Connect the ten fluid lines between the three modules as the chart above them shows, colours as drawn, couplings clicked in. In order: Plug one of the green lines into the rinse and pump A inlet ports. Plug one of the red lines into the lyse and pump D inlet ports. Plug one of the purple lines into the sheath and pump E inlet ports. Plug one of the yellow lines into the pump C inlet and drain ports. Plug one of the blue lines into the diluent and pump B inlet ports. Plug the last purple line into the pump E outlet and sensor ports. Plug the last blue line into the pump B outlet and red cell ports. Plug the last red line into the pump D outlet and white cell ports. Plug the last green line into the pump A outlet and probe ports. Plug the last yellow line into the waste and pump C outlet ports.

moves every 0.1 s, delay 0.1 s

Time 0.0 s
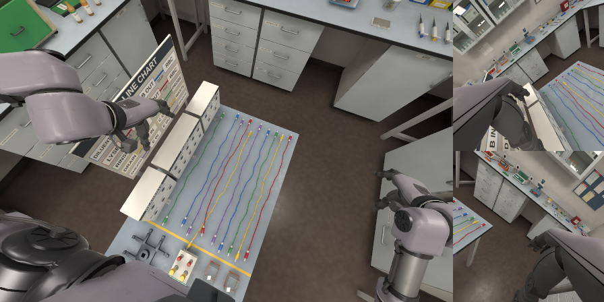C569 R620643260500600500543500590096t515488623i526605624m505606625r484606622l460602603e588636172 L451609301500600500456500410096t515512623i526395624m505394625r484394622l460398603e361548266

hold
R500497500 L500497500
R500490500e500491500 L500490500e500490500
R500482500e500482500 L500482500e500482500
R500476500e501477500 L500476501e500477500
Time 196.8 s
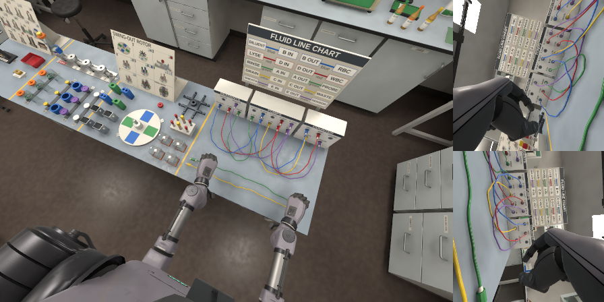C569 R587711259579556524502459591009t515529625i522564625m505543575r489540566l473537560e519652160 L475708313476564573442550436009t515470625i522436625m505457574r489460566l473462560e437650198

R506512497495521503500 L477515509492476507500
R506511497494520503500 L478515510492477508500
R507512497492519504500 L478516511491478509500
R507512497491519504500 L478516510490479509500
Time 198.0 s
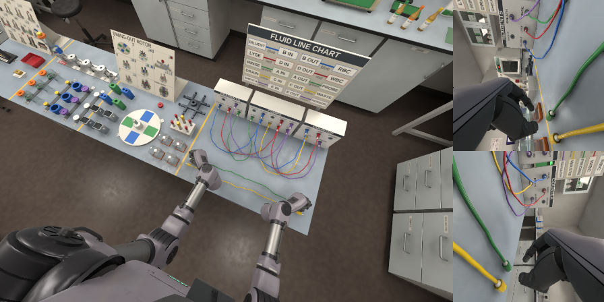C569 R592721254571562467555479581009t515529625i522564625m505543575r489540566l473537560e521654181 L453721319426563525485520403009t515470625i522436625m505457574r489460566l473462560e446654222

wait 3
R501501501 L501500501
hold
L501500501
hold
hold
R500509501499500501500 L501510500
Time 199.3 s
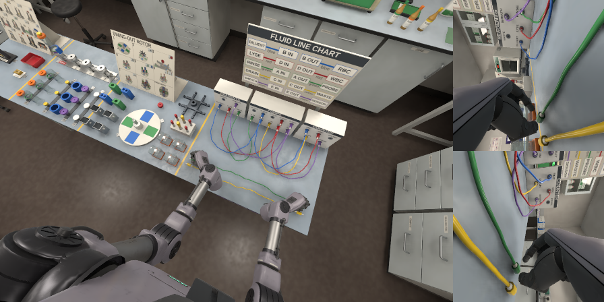C569 R593728255571563467555480581009t515529625i522564625m505543575r489540566l473537560e524654185 L454728320426563524486520403009t515470625i522436625m505457574r489460566l473462560e448654227

R500508500 L500508500
L500504500
R499502500 L500502500
Lt502501500
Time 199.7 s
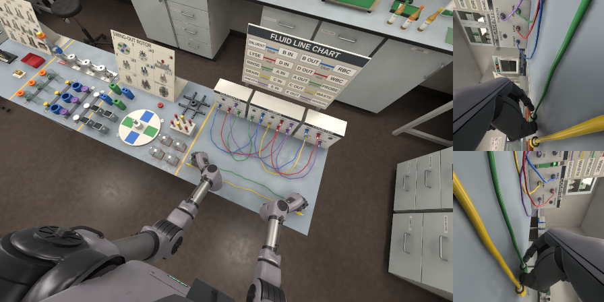C569 R593730255571563467555480581009t514530624i522564625m505543575r489540566l473537560e525654186 L454730320426562524486520403009t513470625i522436625m505457574r489460566l473462560e449654229

Rt502502500i500499500 Lt502498500i500501500
Rt502505500i500496500 Lt502494500i499505500
hold
R500501500t502505500i500495500 Lt502494500i499505500
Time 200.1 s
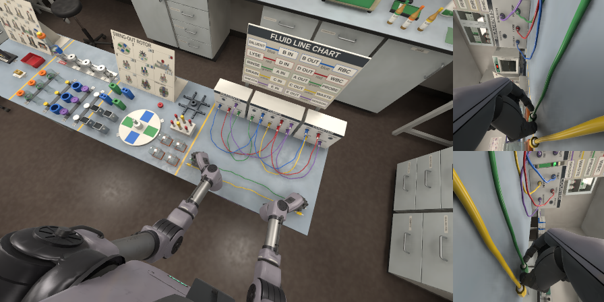C569 R593730255571563467555481581007t513531624i522563626m505543575r489540566l473537560e525654187 L454730320426562524486520403007t513469625i522437626m505457574r489460566l473462560e449654229

Rt501504500i500495500 Lt501495500i499506500
Rt501500500i500496500 Lt501496499i499505499
Rt501505498i499495498m500500499r500500499l500500499 Lt502491497i499509496m500500498r500500498l500500498
Rt501510497i499490496m500500497r500500497l500500498 Lt502486495i499514494m500500497r500500497
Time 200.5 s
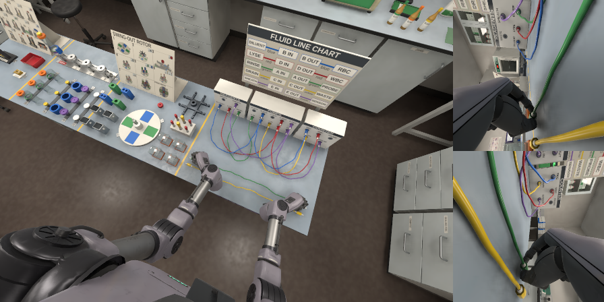C569 R593730255571563468555480581003t514534625i522560626m505543575r489540566l473537560e525654187 L455730320426563524486521403002t514465625i522440627m505457574r489460566l473462560e449654229

Rt502515495i499486494l500500497 L499502498t502486495i499515494m500500497l500500497
Rt502513496m500500497r500500497 Li499516494m500500497r500500497
Rt503513496i499485494m500500497r500500497l500500498 Lm500500497r500500497l500500498
Rm500500497l500500498 Lt504487496m500500497l500500498
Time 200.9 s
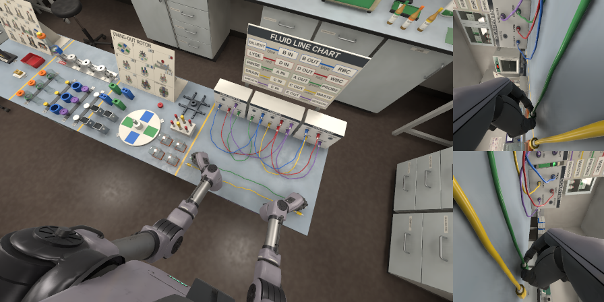C569 R593730255571563468555480581000t513536624i522559626m505544571r489540563l473537557e525654187 L454730320426563524486521403000t513463624i522440626m505457570r489460562l473462557e449654229

Rm500500497r500500497l500500498 Lm500500497r500500497l500500498
R499501498t504516494i499483493m500500497r500500497l500500498 L499501498t504485495i498519493m500500497l500500498
R499497497t504521492i498478490m500500497l500501498 L499497497t505479491i498524489m500500497r500499497l500499498
R498493496t504522491i498477489m500500497r500501497l500501498 L498493495t505478491i498525489m500500497l500499498
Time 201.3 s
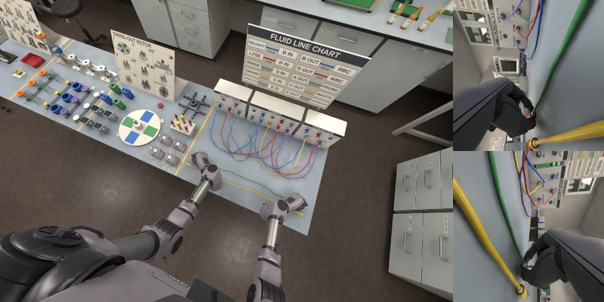C569 R593730255571563468555480581000t513536624i522559625m505544568r489540560l473537555e525654187 L454730320426563524486521403000t513463624i522440626m505457567r489460559l473462554e449654229

R498490496t504519493i498480491m500500497l500501498 L498491495t505480492i498521490m500499498r500499498l500499498
R498491496t505512496i499487495m500500497l500501498 L499492496t505487496i499515494m500499498r500499498l500499498
Rt506509498i499490497m500501498r500501499 L499495498t505490497i499512495
R499498499l500501499 L500498499i499512496m500499499r500499499l500499499
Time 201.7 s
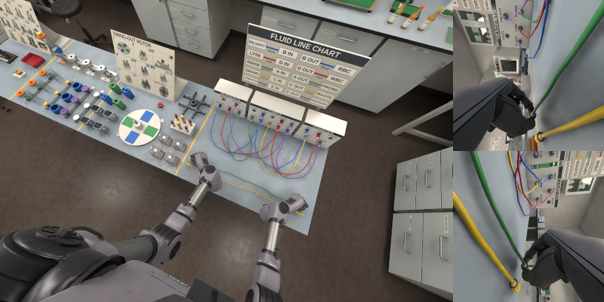C569 R592727253571563467555481581000t512536624i521559625m505544564r488541557l473539552e522654183 L454727318426563524486520403000t512463624i521441626m505456563r488458556l472461552e447654224

Ri499489496r500501499l500501499
R500500500 Lr500499500
L500500500
hold
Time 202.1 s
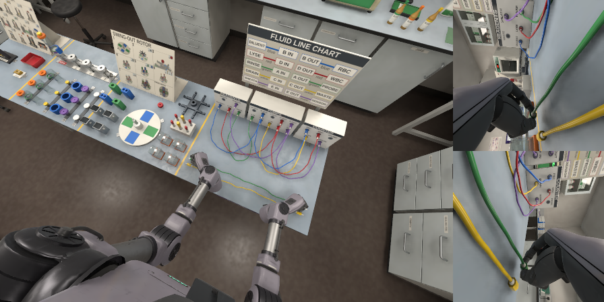C569 R592727253571563467555481581001t514535624i521559626m505545563r488543556l472540551e522654182 L454727318426563524486520403001t514464624i522441626m505455563r488457556l472460551e447654224

R500497500502498499500t502513496i499488496 L500496499502503499500t504488496i499514495
R499489498508492498500 L499485498507510497500t504487496
R498483495512486498500 L499476495512516496500
R498480494512482497500t504515495i499485494 L499472494513519497500t504485495i499516493
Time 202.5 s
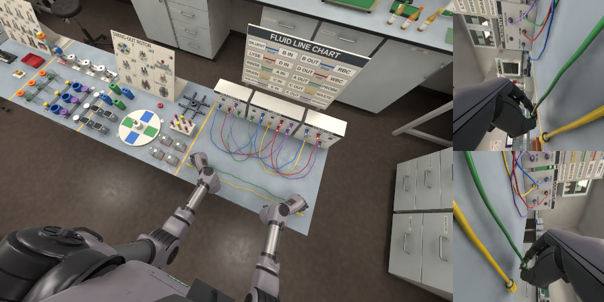C569 R592724254573563474551476583001t514535624i521559626m505545563r488543556l472540551e521654179 L454724318429563531480525405001t514464624i521441626m505455563r488457556l472460551e445654220

R501478497511480497500t504518493i498483492 L502471496512521498500t504482494i499519492
R501479498509479497500t504521492i498480491 L506472497510522499500t504479492i498522490
R501480498507478496500t505523491i498478490 L510474496509523500500t505476490i498524489
R502482500505478496500t506525489i498475488 L515477497507524501500t506474489i498526487
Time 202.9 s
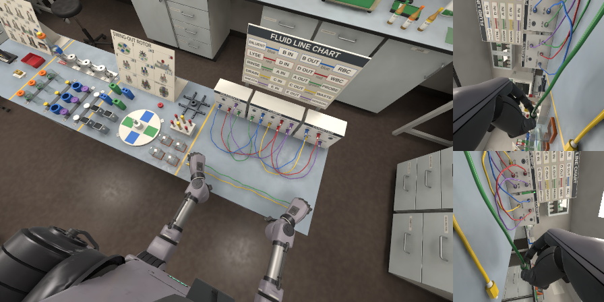C569 R591715253579561508522460589000t513536624i521558625m505545563r488543556l472540551e521652159 L456711317447557563453541422000t513464624i521442626m505455563r488457556l472460551e435652202

R503482502504478496500t507526489i498474487 L520481498505524502500t507473488i498527486
R504483504502478496500 L524485499504524502500
R505483506500477496500t507524490i498476488e525496483 L526488499503525502500
R507483508499475496500t507521491i498478490e539495482 L528490499501527503500e487500502
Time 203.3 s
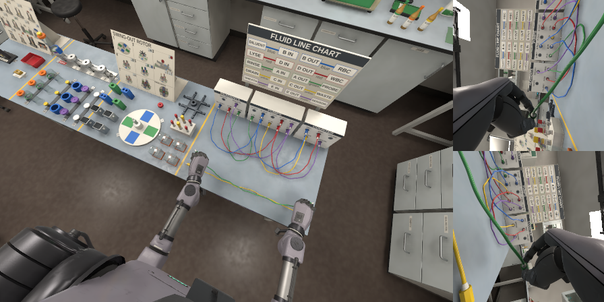C569 R592708255576557533494456590000t512537624i521558625m505545563r488543556l472540551e527651152 L464703317467552579431545443000t512463624i521442626m505455563r488457556l472460551e431650198

R508484509497474496500t507522491e547493484 L529490499501527504500
R508484510497476496500t507524490i498475488 L530490500500526505500
R508486512496478497500t507526489i498474487 L530489501499525506500
R508488513494479497500 L530491501497524506500
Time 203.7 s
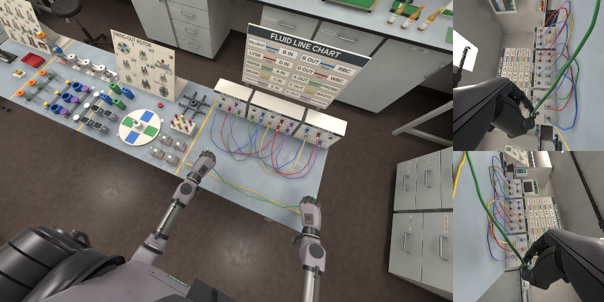C569 R594702259563554556460460583000t513537624i521558625m505545563r488543556l472540551e543648145 L478699316496550587412540473000t511463624i521442626m505455563r488457556l472460551e428651200

R509488514493480497500 L531491501497524506500
R510487515492480498500t507523491i498476489 L533490502496523507500t509474489
R510488515492483499500t508525489i498474487 L532490502495521507500
R510489514492486499500 L530491501495518506500
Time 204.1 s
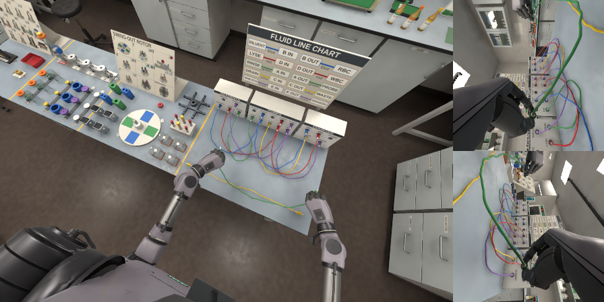C569 R598696266545559567434471569000t512537624i521558625m505545563r488543556l472540551e560647150 L494695316522555581405529506000t512463624i521442626m505455563r488457556l472460551e433653208

R506491512494489500500t507520492i498479490 L522492502496513505500
R505493508495492500500t507512496i499487495m500501499r500501500 L515495501496509504500
R502496504t507511496i499488495 L509497500t509475490i498526487
L503499500499502501500t509483494i499519492
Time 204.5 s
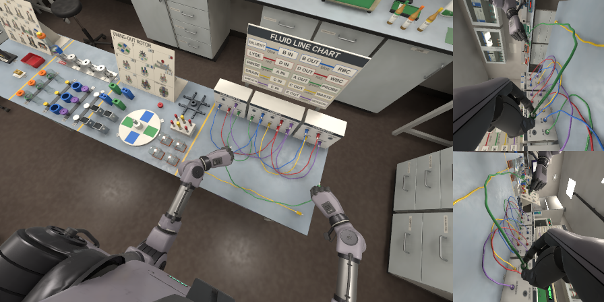C569 R600693270535564568424477561001t514536624i521559625m505545562r488543556l472540551e566646155 L502693316531561573405523522000t512463624i521442626m505455563r488457556l472460551e439654213

R500500500t504512496 Lt508488497i499514495
hold
Rt501513496 Lt505486496
Lt503486495 B501500500
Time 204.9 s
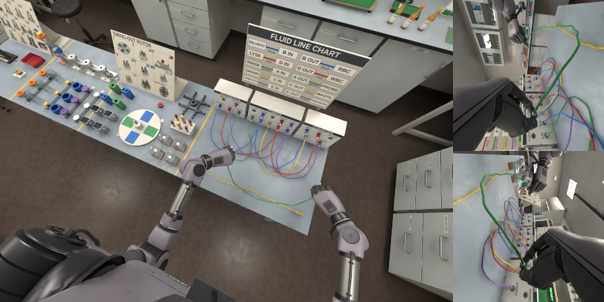C569 R600693271535565568424477561002t517535624i521559625m505546562r488543556l472540551e566646155 L503693316532562572405523522002t516465625i521441626m505455563r488457556l472460551e439654213

B508499500
B520498500
R501499502500499500500 B535497500
R501499502 B547497500
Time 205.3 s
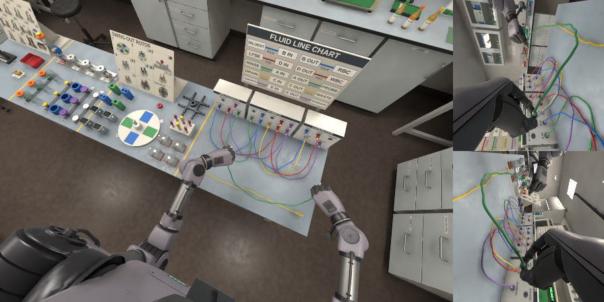C570 R600693270535565568424477561002t515535624i521559625m505546562r488543556l472540551e567646157 L503693315532562572405523522002t516465625i521441626m505455563r488457556l472460551e440654215

Lt502486495i499514494 B555496500
B562496500
B564496500
B560496500
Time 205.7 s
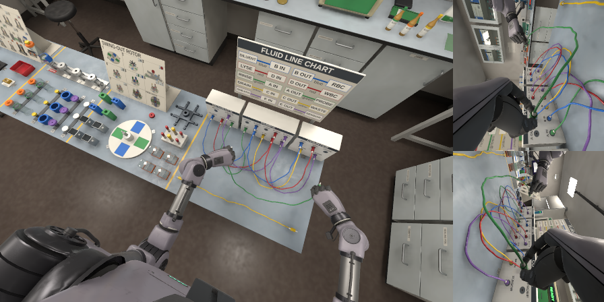C569 R600693271535565568424477560002t515535624i521559625m505546562r488543556l472540551e568646158 L503693316532562572405523522002t515465624i521441626m505455563r488457556l472460551e440654216

B553496500
B544496500
Lt502486496i499514495 B532497500
B517499500
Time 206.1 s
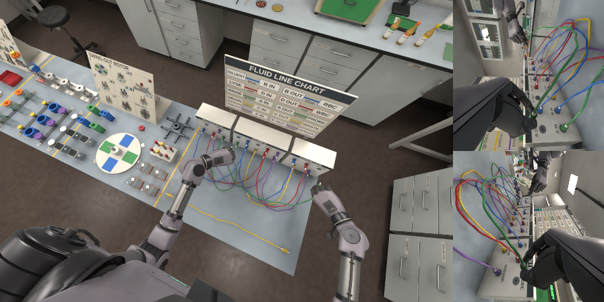C569 R600693271535565568424477560002t515535624i521559625m505546562r488543556l472540551e566646155 L503693316532562572405523522002t515465624i521441626m505455563r488457556l472460551e439654213

hold
hold
hold
hold
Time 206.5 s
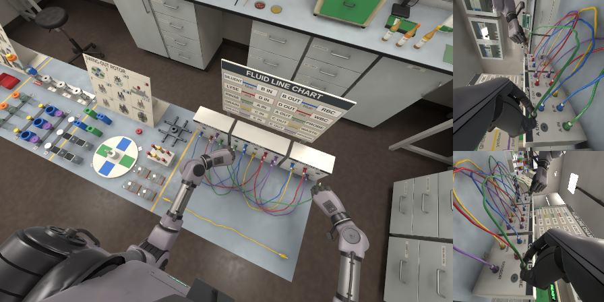C569 R600693270534565568424477560002t515535624i521559625m505546562r488543556l472540551e566646155 L503693316532562572405523522001t514464624i521441626m505455563r488457556l472460551e439654213

hold
hold
hold
Rt501513496i499488496
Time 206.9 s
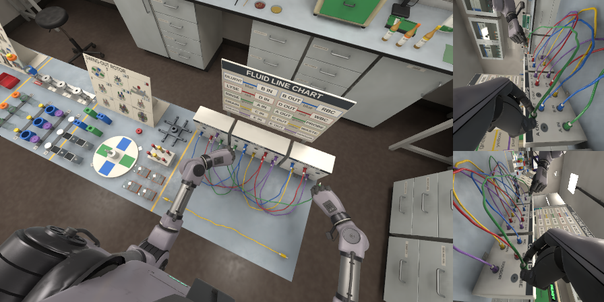C569 R600693271535565568424477560002t515535624i521559625m505546562r488543556l472540551e566646155 L503693316532562572405523522001t514464624i521441626m505455563r488457556l472460551e439654213

hold
hold
hold
R504513509499495501500 L504512509498502500500
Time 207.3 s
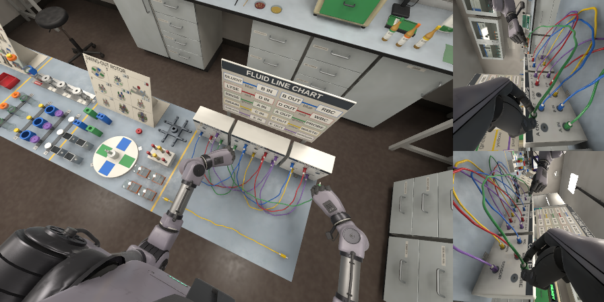C569 R600693271535565568424477560001t513536624i522559626m505546562r488543556l472540551e566646155 L503693316532562572405523522001t514464624i521441626m505455563r488457556l472460551e439654213

R509524518498491501500 L507523518497504501500
R510521523499493501500t504513496i499486494 L508522522498504501500
R508515518498496501500t505515495i499483493m500499501 L507516517t502484494i498517493
R505510511499498501500t505518494i499481492 L505510511499501500500t503482493i499519492
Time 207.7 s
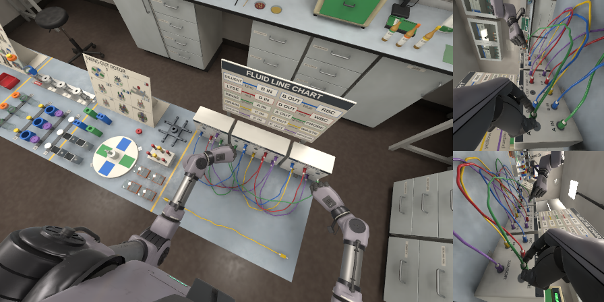C569 R603700277528566570419477554001t513536624i522559626m505546562r488544556l472540551e569647166 L506700321534564569406523525001t514464624i521441626m505455563r488457556l472460551e439655223

R504505509t504517494i498483493 L505506509t503484494i499517493
R502503506t504514496i499486495 L503503507t504488496i499514494
R502502504499500500500t504511496i499488495 L502502505
R502501504 L502501504i499514495
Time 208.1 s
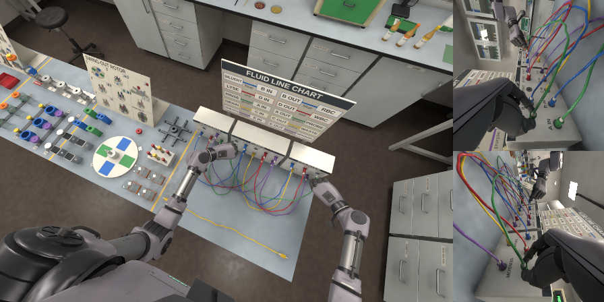C569 R605703281526567570418477553001t513536624i521559625m505545563r488544556l472540551e570648173 L508703325535564568406523526000t513463624i521441626m505455563r488457556l472460551e440655228

R502501503 L501501503
Ri499488496
R500500501
hold
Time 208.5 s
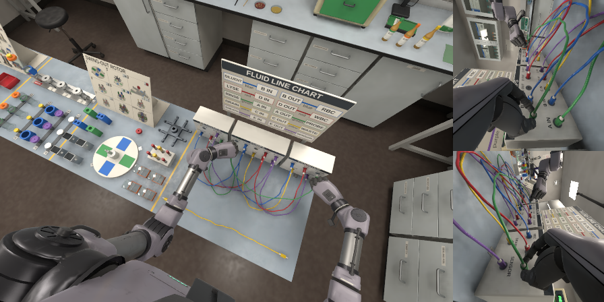C569 R605703282526567569418477553001t514535624i521559625m505545563r488544556l472540551e570648175 L508703327535564568406523526001t513464624i521441626m505455563r488457556l472460551e441655230

hold
hold
hold
hold
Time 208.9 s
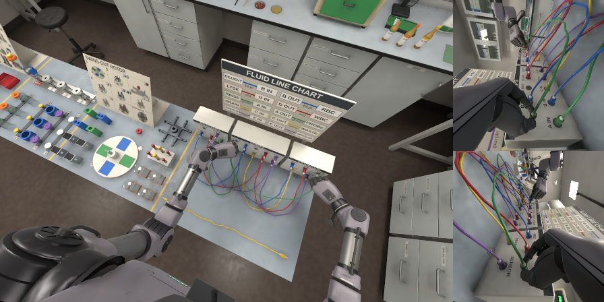C569 R605703282526567569418477553001t514535624i521559626m505545563r488544556l472540551e570648175 L508703327535564568406523526001t513464624i521441626m505455563r488457556l472460551e441655230

R500500499 L500500499
hold
hold
hold
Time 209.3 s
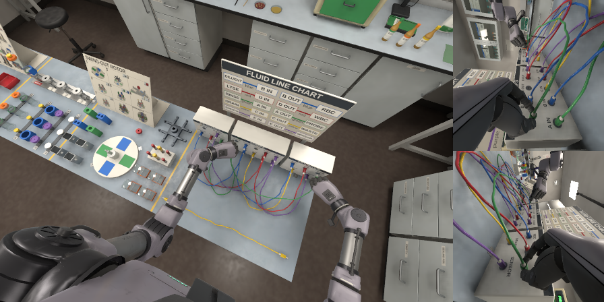C569 R605703282526567569418477553001t514536624i521559626m505545563r488544556l472540551e570648175 L508703327535564568406523526001t513464624i521441626m505455563r488457556l472460551e441655230

hold
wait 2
R501500502501502499500 L501500502499498500500
R502500505501503499500 L503500504498497501500
R502500506501503500500 L503500505
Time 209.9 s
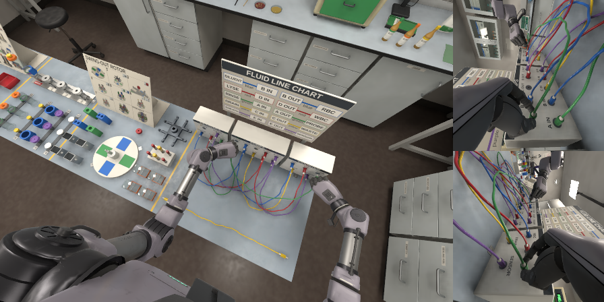C569 R606703283528566569419478555001t514536624i521559626m505545563r488544556l472540551e569648175 L508703327533566568406523524001t513464624i521441626m505455563r488457556l472460551e442655230

R502500506 L503499505
R502500504500500500500 L502499505500499500500
R502499505t502513496i499486494 L502499505
R503498505t502516495i499483493 L502499504
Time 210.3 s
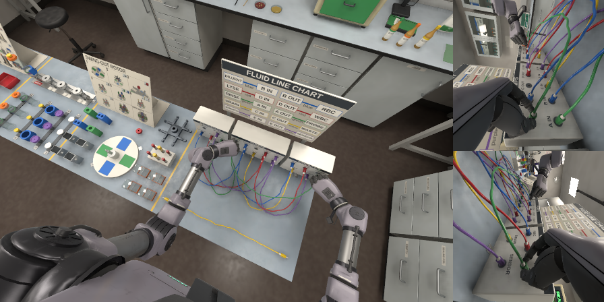C569 R606703284529566569420477555001t515536624i521559626m505545563r488544556l472540551e569648177 L509703329532566568405523522001t514464624i521441626m505455563r488457556l472460551e443654231

R503498506t502518494i498481492 L502499504t504485495i499517493
R503498506t502521492i498479490 L502499504t504482494i499520492
Rt503524491i498476489 L502498505t504479492i498522490
R503497507t504526489i498474487 Lt504477491i498524489
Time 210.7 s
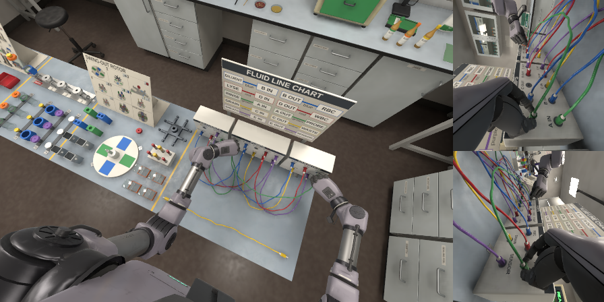C570 R606704284529567569420477555001t514536624i521558625m505545563r488544556l472540551e570648178 L510703329532566568405523522001t514464624i521442626m505455563r488457556l472460551e444654232

Lt505474489i498526487
Lt506473488i498527486
hold
hold
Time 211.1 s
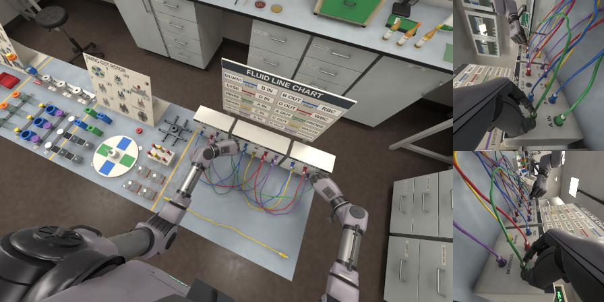C570 R606704284529567569420477556000t514536624i521558625m505545563r488544556l472540551e570648178 L510703329532566568405523522000t513463624i521442626m505455563r488457556l472460551e444654232

R499499499t505528488i498472485 L502498506t507471487i498529484
R497500493 L502497507i498530484
R497501493t506528487 L502497508t507470487
Rt507521492i498478490m500501499 L503497508
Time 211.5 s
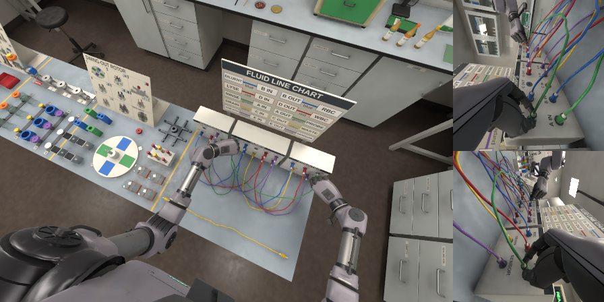C569 R605704282529566569420477555000t511537623i521558625m505545563r488544556l472540551e569648175 L510703330532566568405523522000t513463624i521442625m505455563r488457556l472460551e444654232

R500499501t507512496i499486494 L504496510
Ri499487495 L505495511
L506495513
L506495514
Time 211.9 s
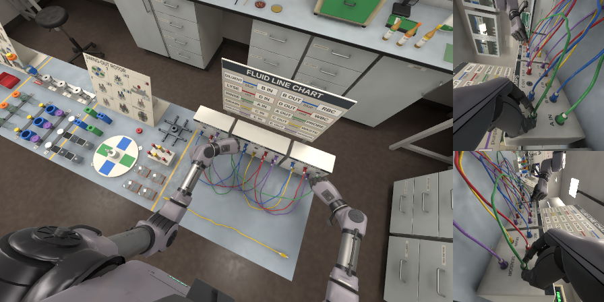C570 R605704281529566569420477555001t513536624i521559625m505546562r488544556l472540551e569648174 L510703331532567567405522522000t513464624i521443625m505455563r488457556l472460551e444654234

L505495512t506469486
hold
hold
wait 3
R502498505
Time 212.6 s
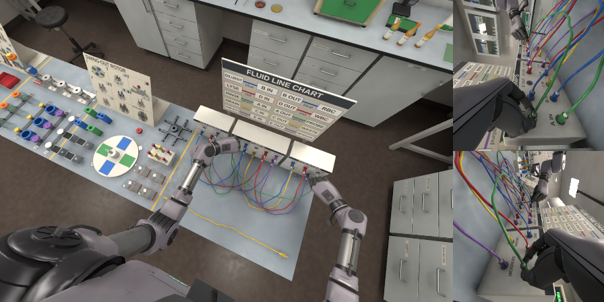C570 R605704281529566569420477555001t514536624i521559625m505546562r488544556l472540551e569648174 L511703332532567567405522522000t514464624i521443625m505455563r488457556l472460551e445654235

R503497506
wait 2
R501499502
L503496509t503482494i499517493
L502498505501500500500t500498500i500502500
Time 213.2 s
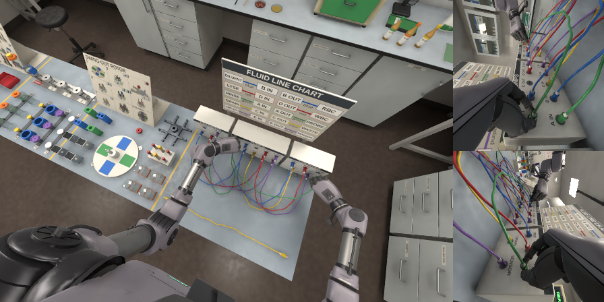C570 R605703282529566569420477555001t514536624i521559625m505546562r488544556l472540551e569648175 L511703332532567567405522522000t513464624i521443625m505455563r488457556l472460551e445654235

L500499501500500500500t500501500i500499500
L499498498
L498498496t500500499i500499499
L498499496t500501500
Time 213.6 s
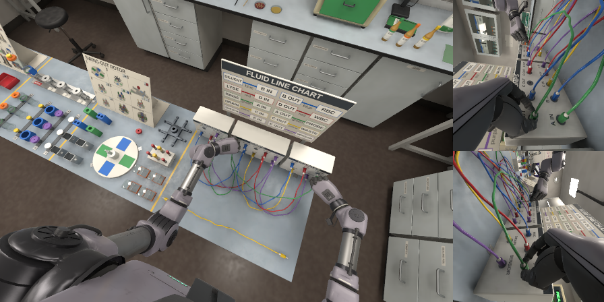C569 R606703282529566569420477555001t514536624i521559625m505546562r488544556l472540551e569648175 L510703331531567567405522522003t513466625i522440626m505455563r488457556l472460551e444654233

Lt500504500i500496500
L500500500t501506500i501494500m500501505r500502504l500501504
Lm500502507r500501505l501502505
Li500498500m500501508r500501505l501502506
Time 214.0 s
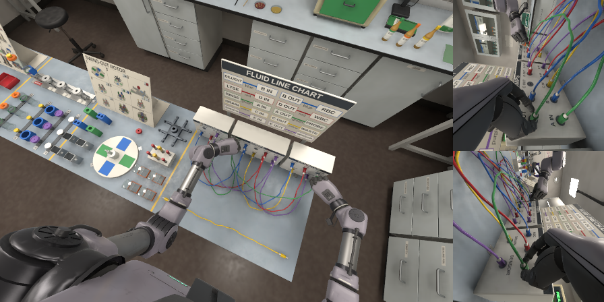C569 R606703282529566569420477555001t514536624i521559625m505546562r488544556l472540551e569648175 L510702330532567567405522522009t514470624i522436625m505456565r488458558l472461553e444654232

R500500502498499501500 Lt501501500m500500506r500501506l500501504
R502499503495499502500 Lm500500505l500500503
R503499504495499502500 Lr500501504l500500502
R502499503
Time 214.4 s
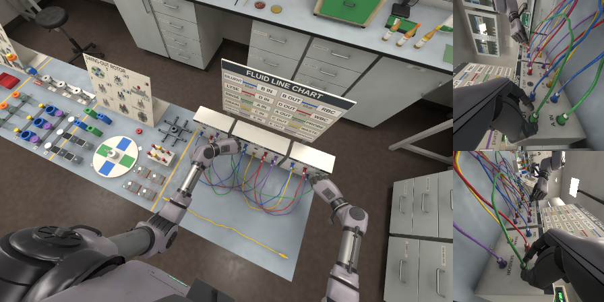C569 R606703283527569567420478555001t514536624i521559625m505546562r488544556l472540551e570648177 L510702330532567567405522522011t515472624i522435625m505457573r489459564l473462558e444654232

R501500504
R501500504
R502500504
R502499503t504515495i499484493m500500501
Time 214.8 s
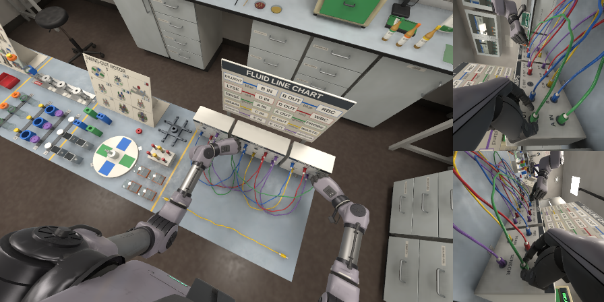C569 R606703284526571566420478555001t514536624i521559625m505546562r488544556l472540551e570648179 L510702330532567567405522522011t515472624i522435625m505457574r489460566l473462559e444654232

R502499503t504518494i499481492
Rt504522492i498478490
Rt505525490i498475488
Rt505528488i498473486
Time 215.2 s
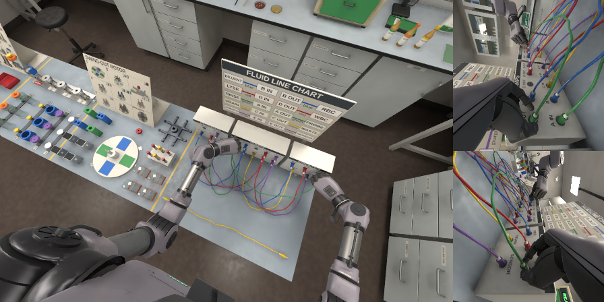C569 R607704285526571566420478555001t514536624i521558625m505546563r488544556l472540551e570647179 L510702330532567567405522522011t515472624i522435625m505457574r489460566l473462559e444654232

Rt506529487i498471485
hold
hold
R502498504
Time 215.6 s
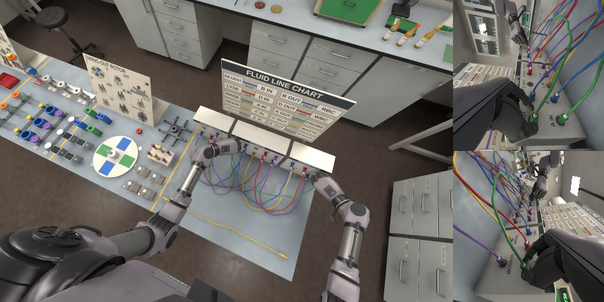C569 R607704284526571566420478555001t513536624i521558625m505546563r488544556l472540551e570647179 L510702330532567567405522522011t515472624i522435625m505457574r489460566l473462559e444654232

R502498505
R502498506
R502498505
R502498505
